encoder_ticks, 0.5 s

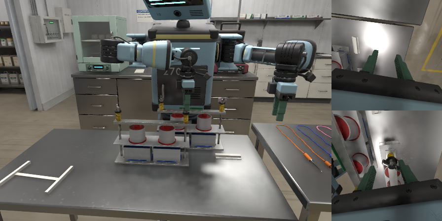R joints 105 11 -94 108 95 -86 1, 333 25 273, -1 0 -100, 99 10 -1, 56. L joints 96 51 -77 88 87 -100 -60, 504 340 306, 0 0 -100, 99 -11 0, 42. Torso joints 509. Base. Camera 1237 8 587, -93 -8 -35, -8 100 0
3247,2168,981,3279,3129,1073,2064,56,3138,2634,1174,3052,3041,908,1363,42,509,0,0,2048

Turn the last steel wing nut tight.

3248,2184,987,3373,3122,1069,1851,56,3139,2635,1175,3052,3041,907,1361,42,508,0,0,2048
